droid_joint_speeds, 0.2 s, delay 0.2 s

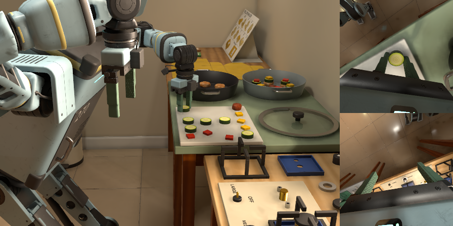R joints 28 118 33 117 -50 102 -140, 339 -366 311, 0 0 -100, 0 100 0, 110. L joints 117 84 -94 133 86 -86 19, 355 369 28, -1 0 -100, 51 86 0, 40. Torso joints 384. Base. Camera 606 -1213 629, -18 91 -36, 98 19 0

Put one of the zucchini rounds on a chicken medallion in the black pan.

[0.00, 0.00, 0.00, 0.00, 0.00, 0.00, 0.00, 0.00, 0.21, 0.07, 0.29, -0.05, 0.36, -0.35, -0.13, 0.65, 0.000, 0.000, 0.000, 0.00]
